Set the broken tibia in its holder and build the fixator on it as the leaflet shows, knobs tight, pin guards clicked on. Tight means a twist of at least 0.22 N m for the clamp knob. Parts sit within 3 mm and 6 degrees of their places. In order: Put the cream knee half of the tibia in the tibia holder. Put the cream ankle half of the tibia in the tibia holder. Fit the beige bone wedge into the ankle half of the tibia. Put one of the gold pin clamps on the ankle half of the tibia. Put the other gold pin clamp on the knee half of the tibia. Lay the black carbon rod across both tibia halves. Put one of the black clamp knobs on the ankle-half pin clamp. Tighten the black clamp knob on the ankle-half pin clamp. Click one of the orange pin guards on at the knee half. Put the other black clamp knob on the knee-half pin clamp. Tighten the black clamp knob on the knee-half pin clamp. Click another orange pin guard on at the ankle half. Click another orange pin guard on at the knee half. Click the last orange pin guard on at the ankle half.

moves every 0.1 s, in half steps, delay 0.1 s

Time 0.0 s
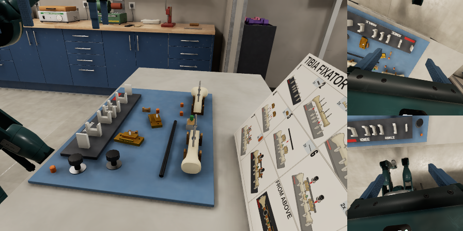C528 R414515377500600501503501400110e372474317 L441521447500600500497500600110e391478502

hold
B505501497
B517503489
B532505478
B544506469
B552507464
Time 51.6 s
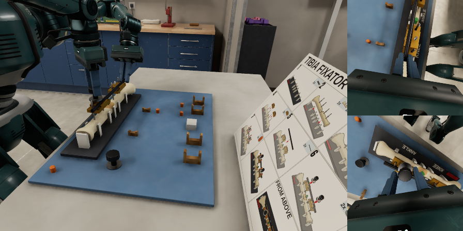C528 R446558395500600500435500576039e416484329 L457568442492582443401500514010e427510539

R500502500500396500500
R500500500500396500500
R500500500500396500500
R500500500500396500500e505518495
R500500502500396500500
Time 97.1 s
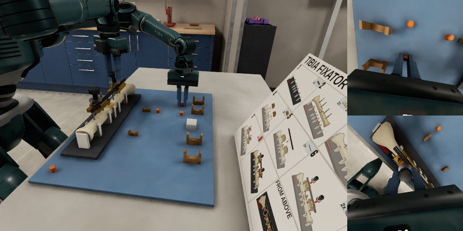C528 R451558431499600501578501437031e436505357 L511591441499599490401500514011e454516491

R500500498500606500500
R500500500498608500500
R500500500498608500500
R498500500500608500500e492474503
R498500500500610500500
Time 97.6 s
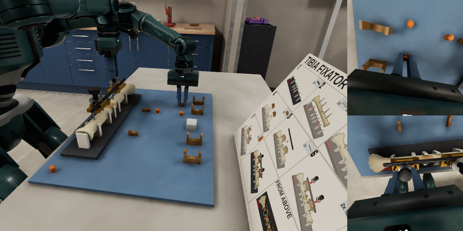C528 R451558431500600501489500401030e435501358 L511591441499599490401500514011e454516491

R500500500500610500500
R500502500500608500500
R498502500500608500500
R498500500500608502500e491474507
R500500500500608502500
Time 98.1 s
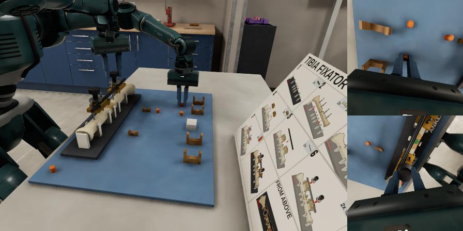C528 R451558431500600501409501459030e433495358 L511591441499599490401500514011e454516491

R500500502500608500500
R500500500500608500500
R500500500500608500500
R500500500500608500500e486468514
R500500500500608500500
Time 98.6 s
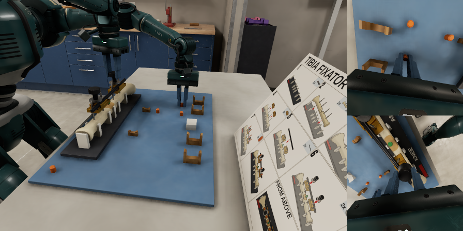C528 R451558431500600501417499556030e430488360 L511591441499599490401500514011e454516491

R502500500500608500500
R502500500500608500500
R502500500500608500500
R500500498500608498500e477466521
R502502498500608498500
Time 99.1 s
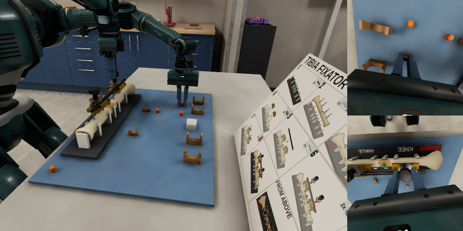C528 R451558431499600501506499600030e426480364 L511591441499599490401500514011e454516491

R502502498500608500500
R502502498500608500500
R502502498498608500500
R502502500498604500500
R502500500500586498500e474472530
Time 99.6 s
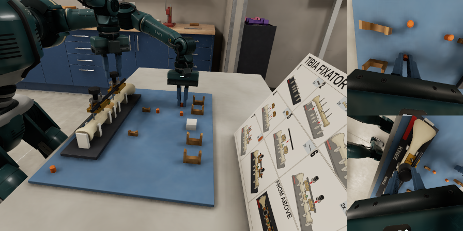C528 R451558431499600501588501547030e420472371 L511591441499599490401500514011e454516491

R502500498500558498510
R500500498500510498509
R500500500500464500500
R500500500500426500500
R500500500500402500500
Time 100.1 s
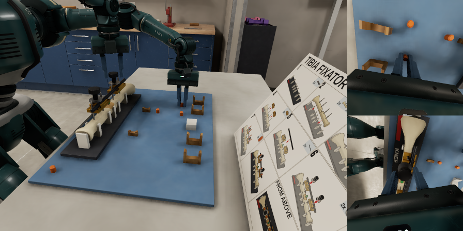C528 R451558431500600501594500534039e417469374 L511591441499599490401500514011e454516491

R500502500500392500500
R500500502500392500500
R500500502500392500500
R500500500500392500500
R500500500500392500500
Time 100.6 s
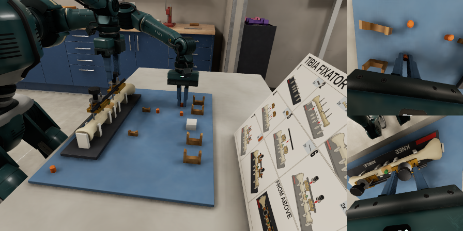C528 R451559431499600501520500598039e424477366 L511591441499599490401500514011e454516491

R498500500500392500500
R500502500500392500500
R500502500500392500500e512524488
R500500500500392500500
R500500500500392500500
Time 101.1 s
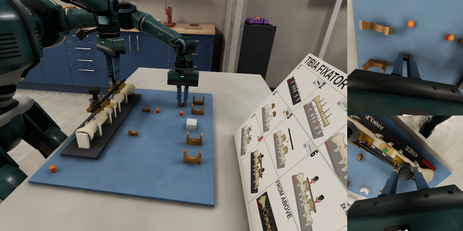C528 R451558431500600500420500560039e430486361 L511591441499599490401500514011e454516491

R500500500500392500500
R500500500500392500500
R498500502500392500500
R498500502500392500500
R500500500500392500500e507520495
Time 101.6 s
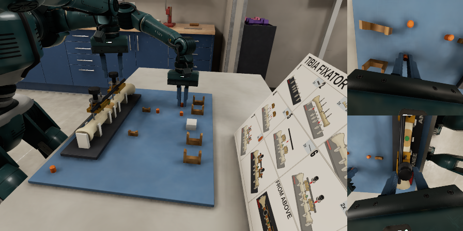C528 R451558431500600500404500472039e432493359 L511591441499599490401500514011e454516491

R500502498500392500500
R500500500500392502500
R500500500500392500500
R500500502500392500500
R500500500500392500500e504514501
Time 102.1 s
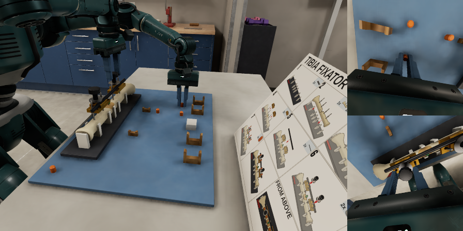C528 R451558431500600501475501403039e434499358 L511591441499599490401500514011e454516491

R500502500500392500500
R500500500500392500500
R500500500500392500500
R500500500500396500500
R500500500500416498500
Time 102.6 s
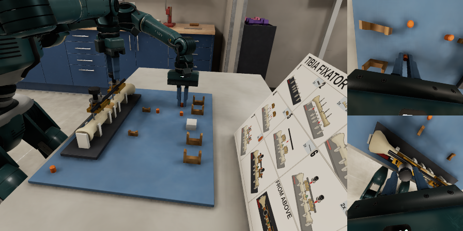C528 R451558431499600501570501428039e436504357 L511591441499599490401500514011e454516491

R500502500500440498500
R500500500500466500500
hold
hold
hold
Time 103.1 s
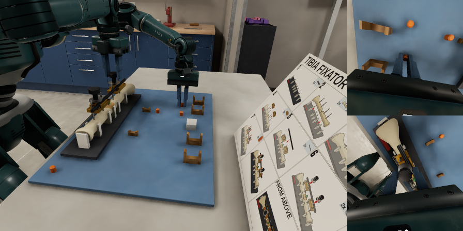C528 R451558431500600501592501460039e436507357 L511591441499599490401500514011e454516491

R500500500500524500461
R500500500500550500500
R500500500500576500500e496482503
R500500500500598500500
R500500500500606500500
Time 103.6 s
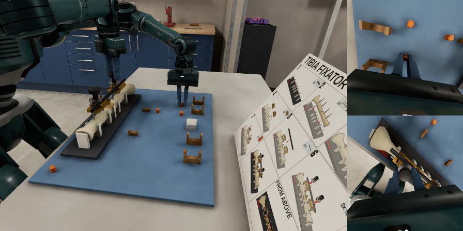C528 R451559431500600501565501424030e436505357 L511591441499599490401500514011e454516491

R500500502500608500500
R498500502500608500500
R498500500500608500500e494478503
R500500500500608502500
R500500500500608502500
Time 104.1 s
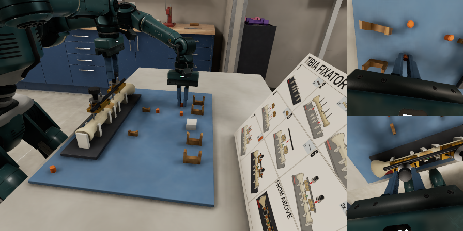C528 R451559431500600500469500405030e434500358 L511591441499599490401500514011e454516491

R500500500500608500500e493476505
R498500500500610500500
R500500500500610500500
R500500500500608500500
R500500502500608500500e489472508
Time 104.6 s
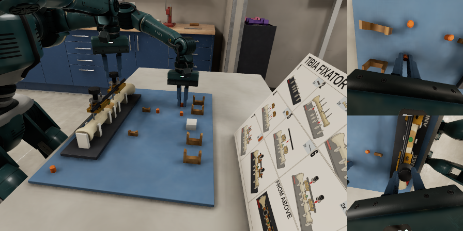C528 R451559431500600500402500478030e433494359 L511591441499599490401500514011e454516491

R500500502500608500500
R500500500500608500500
R500500500500608498500
R502500500500608498500e484468512
R502500500500608500500
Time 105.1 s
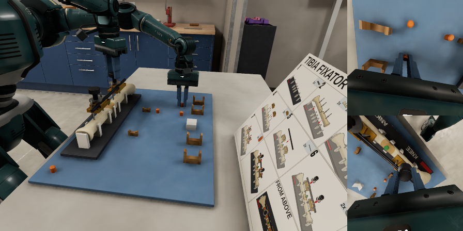C528 R451559431500600500431500572030e430487361 L511591441499599490401500514011e454516491

R502500498500608500500
R502500498500608498500
R502500498500608498500
R502500498500608500500e477464523
R500500498498608500500
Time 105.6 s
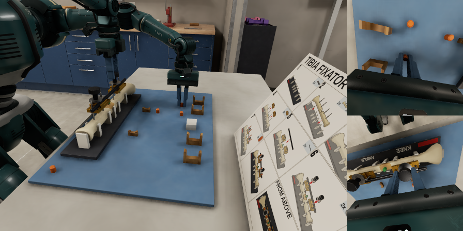C528 R451559431500600501526499597030e425479365 L511591441499599490401500514011e454516491

R500500500498608500500
R502500500500608498500
R502500500500604498500
R500500500500586500500
R500500498500558500510
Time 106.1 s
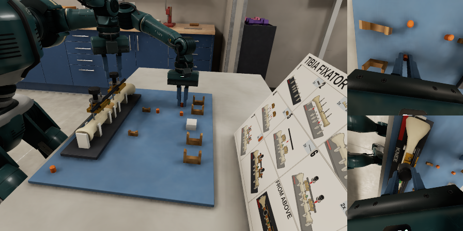C528 R451559431500600501595500531030e419470372 L511591441499599490401500514011e454516491

R500500498500510500509
R500500500500464500500
R500500502500426500500
R500500500500402500500
R500500500500392500500
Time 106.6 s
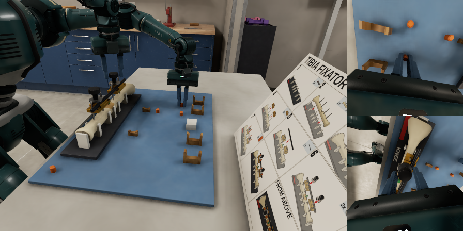C528 R451559431500600501586500552039e419471372 L511591441499599490401500514011e454516491

R500500500500392500500
R502500500500392498500
R500500500500392500500
R500502500500392500500
R500502500500392500500
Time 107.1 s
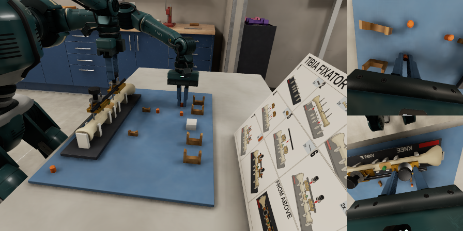C528 R451559431499600500500500600039e426480365 L511591441499599490401500514011e454516491

R500500500500394500500e514524488
R500500500500394500500
R500500500500392500500
R500500500500392500500
R500500500500392500500
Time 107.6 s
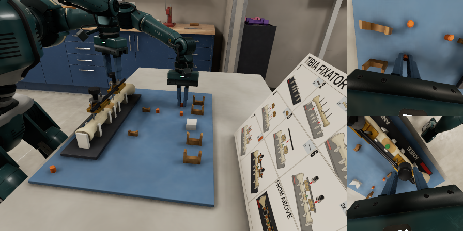C528 R451559431500600500410500543039e431489360 L511591441499599490401500514011e454516491

R498500502500392500500
R500502500500392500500
R500502500500392500500e507522495
R500500500500392500500
R500500500500392500500
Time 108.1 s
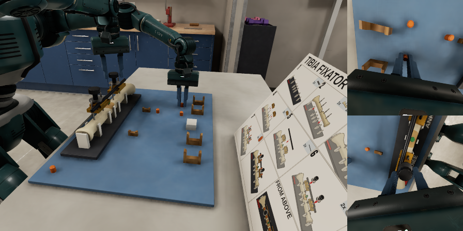C528 R451559431500600500412500453039e433495359 L511591441499599490401500514011e454516491

R500500500500392500500
R500500500500392500500
R498500500498392500500e504514499
R500500502500392500500
R500500502500392500500
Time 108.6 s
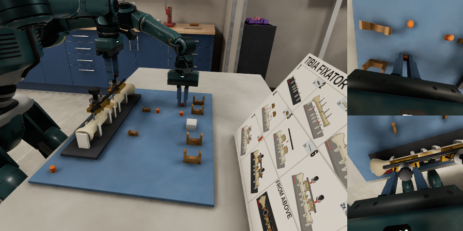C528 R451559431500600500495500400039e435501358 L511591441499599490401500514011e454516491

R500500500500392500500
R500500500500392500500
R500500500500396500500
R500500500500414500500
R500500500500438500500
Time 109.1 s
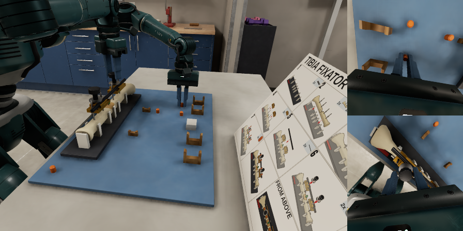C528 R451559431500600501581501441039e436506357 L511591441499599490401500514011e454516491

R500500500500468500500
R500502500498490500500
hold
R500500500
R500500500500504500485
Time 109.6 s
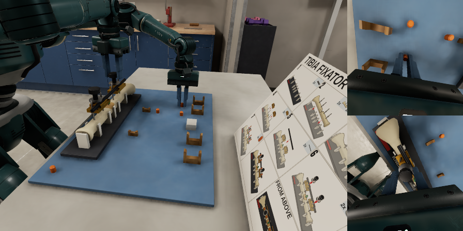C528 R451559431499600500591501460039e436507358 L511591441499599490401500514011e454516491

R500500500500522500500e498490498
R500500500500544500500
R500500500500572498500
R500500500500592498500
R500500500500600500492
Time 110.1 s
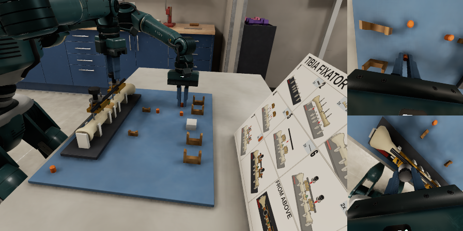C528 R451559431500600500567500426030e436505358 L511591441499599490401500514011e454516491

R500500500500602502500e496484501
R500500500500604500500
R498500500500604500500
R498500500500602500500
R500500500498602500500e493476505
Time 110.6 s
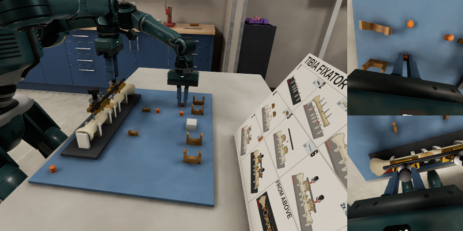C528 R451559431500600501476501403030e435501357 L511591441499599490401500514011e454516491

R500500500498602502500
R498500500500602500500
R498500502500602500500
R500500500498602500500e493476509
R500500502500602502500
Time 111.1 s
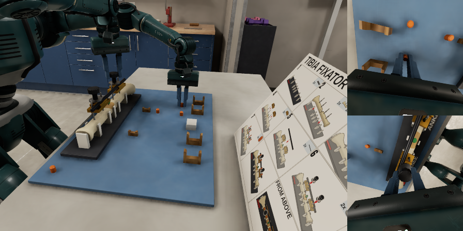C528 R451559431500600501406500465030e433496358 L511591441499599490401500514011e454516491

R500500500500604500500
R500500500500604500500e489472510
R500500500500602500500
R500500500500602500500
R500500500500602500500
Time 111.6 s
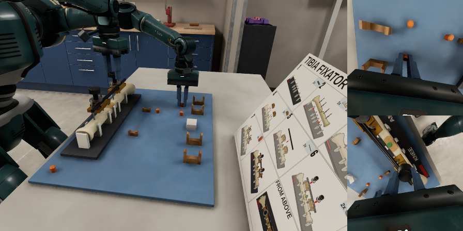C528 R451559431500600500418499558030e431489360 L511591441499599490401500514011e454516491

R502500500500602500500
R502500500500602500500e482468515
R500500498500602500500
R500500498500602498500
R502500500500604498500
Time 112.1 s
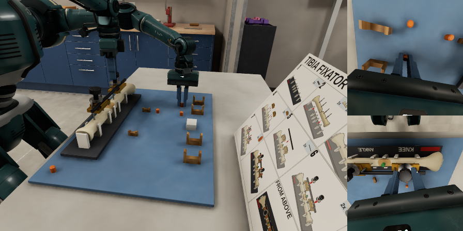C528 R451559431499600500501500600030e427481364 L511591441499599490401500514011e454516491

R500500500502600500500
R500500500502580500500
R502500498502558500500
R502500498500552500500
R500500500500550500500
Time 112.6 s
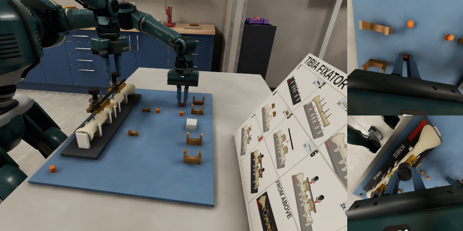C528 R451559431500600501568499573031e423475368 L511591441499599490401500514011e454516491

R500500500500552500500
R500500500500550500500
R500500500500532500500
hold
hold
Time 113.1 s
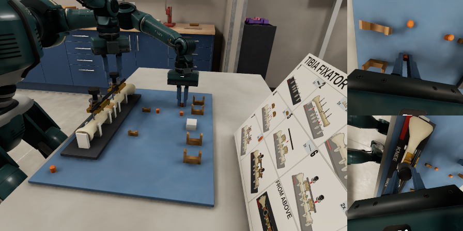C528 R451559431500600501589500545030e420472370 L511591441499599490401500514011e454516491

R500500500500504500512
hold
hold
hold
R500498500
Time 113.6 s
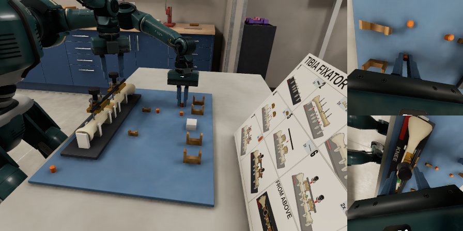C528 R451559431500600501590500544042e420472370 L511591441499599490401500514011e454516491

R500482500
R500462500 L500498500
R500438500 L496484499
R499424494500496500484 L487468496
R491436461500476500500 L468452490
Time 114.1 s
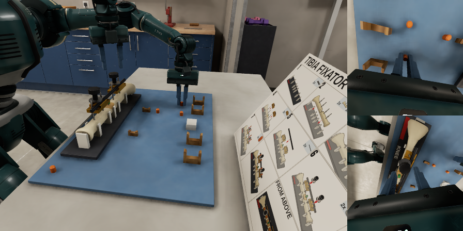C528 R451549431500600501590499544042e418469369 L510589441499599490401500514011e454515492

R482462426500454500500 L447444483
R476494400500440500500 L426438476e482438531
R475518390498432500500 L409436472500500502500
R474530386498430502500 L401438471
R474534384498428502500e472532389 L399438470
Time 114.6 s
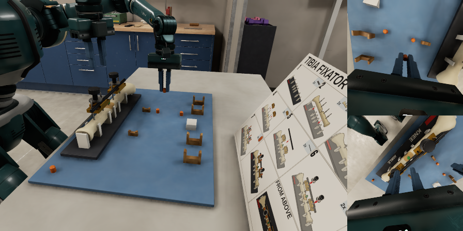C528 R445544407500600501557499582026e412468346 L492572435499599489401501514011e450501499

R472534385500428500500 L399438470
R472534387500430500500 L399438470
R474534386498430500500 L399440468
R474534386498428500500 L401446469e477454495
R472536389498430500500 L412468474e481462491
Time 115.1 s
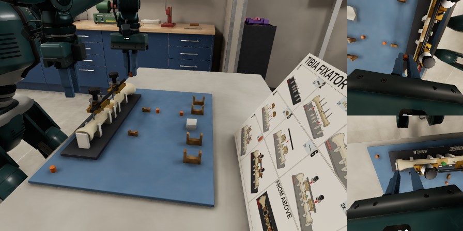C528 R438554376500600501493499600026e401481316 L464556427499599489401501514011e443488504

R475542392498434500500 L426494478e490478489
R479556410498444500500 L456514486e501494490
R484568430498456500500e455572456 L483524494e505504493
R490574455498470500500e476566471 L496518499
R494574475498484502500e494554483
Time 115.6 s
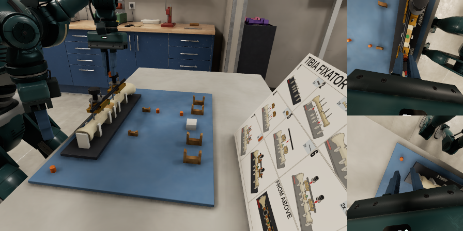C528 R432569352500600501444500583026e383500297 L451556423498599489401500514011e441482501

R498558488500494500500
R501540496
R500520500
R500506500498500500500
hold
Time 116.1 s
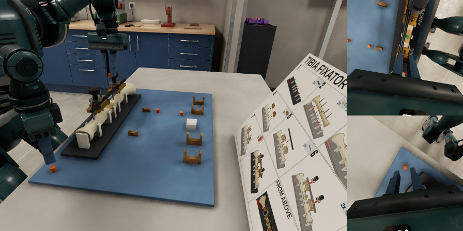C528 R431581350500600501440500580026e383509294 L451556423498599489401500514011e441483501

R500498500500500500500
R500502500 L500504500
R500520500 L500516498
R502538502 L502526498
R502542500e510524501 L502526500
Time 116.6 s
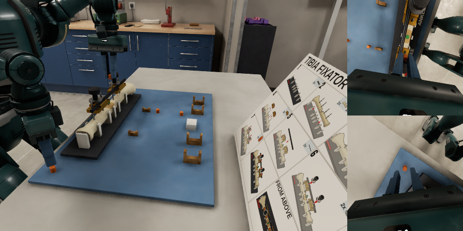C528 R431584350500600500440500580026e384509294 L451559423498599489401500514011e442483501

R500534500500500500474e506524499 L500522500
R498518500 L498518500
R500506500 L500516500
L500514500
L500514500
